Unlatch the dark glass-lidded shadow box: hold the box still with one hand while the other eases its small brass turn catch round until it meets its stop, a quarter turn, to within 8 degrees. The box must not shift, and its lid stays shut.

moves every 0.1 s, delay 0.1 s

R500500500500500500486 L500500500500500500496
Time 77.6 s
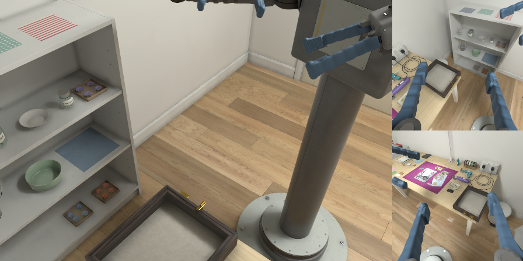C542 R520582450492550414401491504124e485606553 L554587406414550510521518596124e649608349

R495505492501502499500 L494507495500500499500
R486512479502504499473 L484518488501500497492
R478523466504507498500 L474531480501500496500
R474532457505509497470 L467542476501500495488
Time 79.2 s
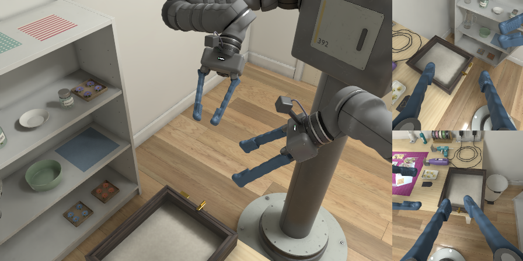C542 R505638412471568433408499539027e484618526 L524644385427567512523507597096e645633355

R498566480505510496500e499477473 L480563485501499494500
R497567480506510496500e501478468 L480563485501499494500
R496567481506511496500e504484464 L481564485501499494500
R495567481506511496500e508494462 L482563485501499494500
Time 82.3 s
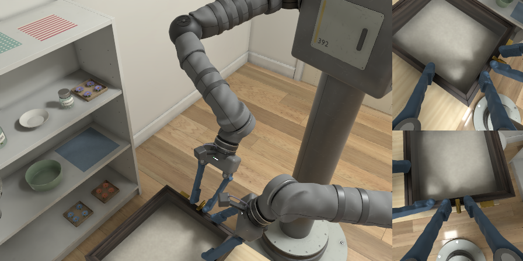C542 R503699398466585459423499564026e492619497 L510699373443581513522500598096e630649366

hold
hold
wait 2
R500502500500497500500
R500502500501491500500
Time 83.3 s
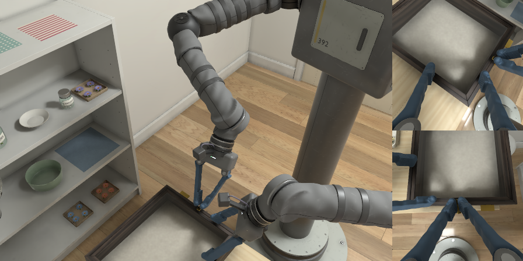C542 R503698398473585455414500551003e491619501 L510699373443581513522500598096e630649366

R502501499500475500500
R502501499500475500500
R502501500500475500500
R502501500500475500500
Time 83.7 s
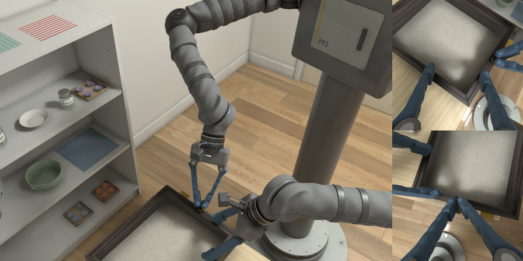C542 R504698398487585449403501526003e488618506 L510699373443581513522500598096e630649366

R502501500500475500500
R502501500500475500500
R502501500500475500500
R502501500500475500500
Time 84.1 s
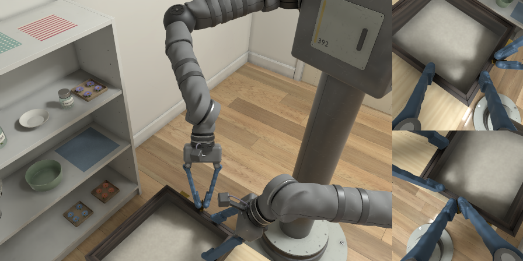C542 R505698397502585447400501499003e487617509 L510699373443581513522500598096e630649366

R502501500500475500500
R502501500500475500500
R502501500499475500500
R502501500499475500500
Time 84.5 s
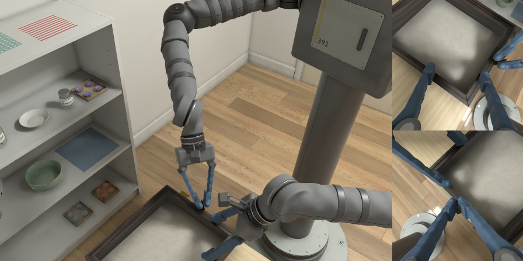C542 R505698398517585450404502471003e487616509 L510699373443581513522500598096e630649366

R501501500499475500500
R501501500500475500500
R501501501500475500500
R501501501500475500500
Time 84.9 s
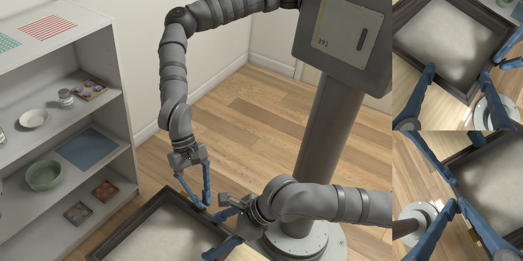C542 R506698398531584456416503447003e488617507 L510699373443581513522500598096e630649366

R501501501500475500500
R501501501500475500500
R501501501500477500500
R500501500500481500500
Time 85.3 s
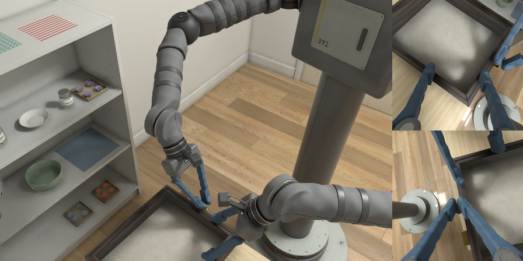C542 R507698398542584466433503426003e491618500 L510699373443581513522500598096e630649366

R500501500500487500500
hold
hold
R499501500500498500500
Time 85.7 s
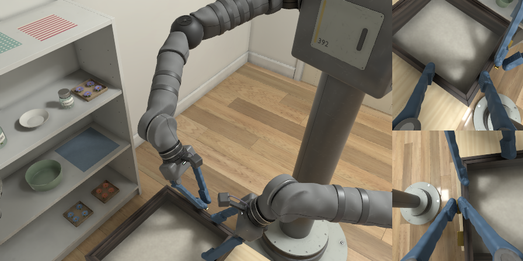C542 R507698398547584472444504417003e493619495 L510699373443581513522500598096e630649366

hold
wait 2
R499501499500499500516
hold
hold
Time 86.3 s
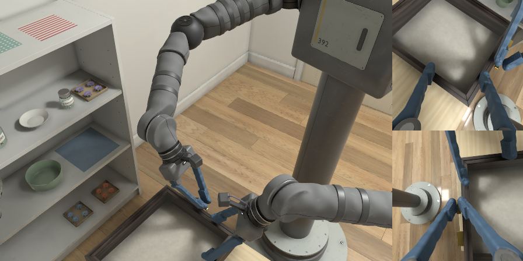C542 R507698398547584472444504417003e493619494 L510699373443581513522500598096e630649366

hold
hold
hold
R500498500 L502509500
R500488501 L503500500
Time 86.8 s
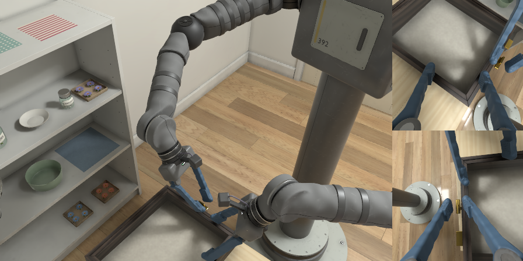C542 R507698398547584473445504417022e493619494 L510699373443581513522500598096e630649366

R498476503500501500500 L505487499
R493462508499504501500 L512471498
R486454514499508501540 L519455496
R480452522498511501540 L528451493
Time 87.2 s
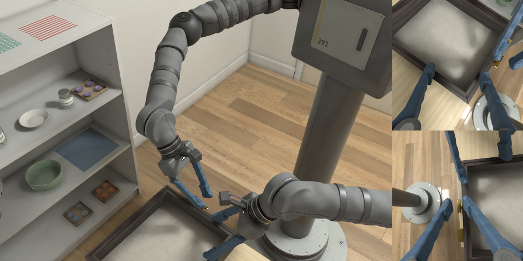C542 R506692399547584472444504417022e491615496 L511696373444582513522500598096e631647364

R476453526498513500540 L535453492500500500528
R474458530498514500540 L539459491
R474465530498514500540 L539465492
R476474527498512500540 L535473492
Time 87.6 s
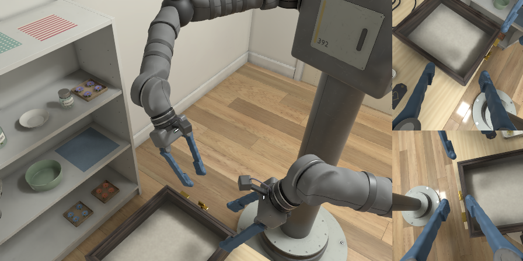C542 R499677407541584464433501426048e485607511 L521680371444582512522500598096e640640359

R481481522499510500540 L528480494
R488489513499506500540 L518489496
R494494507500503500540 L509495498
R498498502500501500530
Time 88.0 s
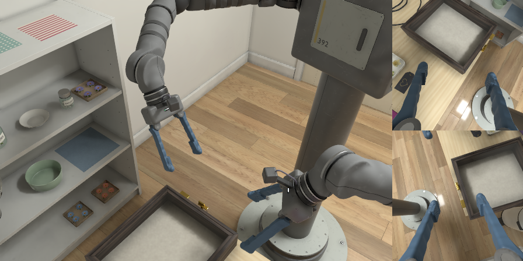C542 R492670414536583458425500434094e483603523 L531673369444582512522500598124e650635356

hold
hold
hold
hold
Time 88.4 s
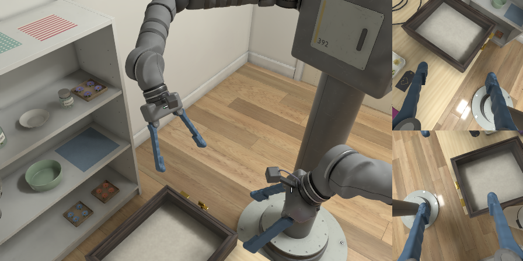C542 R492669415536583457424499435124e483603524 L532673368444582512522500598124e650635356

hold
hold
hold
hold
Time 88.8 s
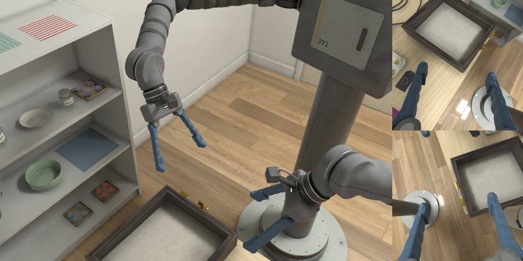C542 R492669415536583457424500435124e483603524 L532673368444582513522500598124e650635356

hold
hold
hold
hold
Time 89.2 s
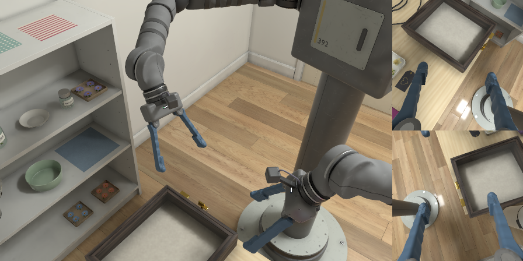C542 R492669415536583457424500435124e483603524 L532673368444582513522500598124e650635356

done
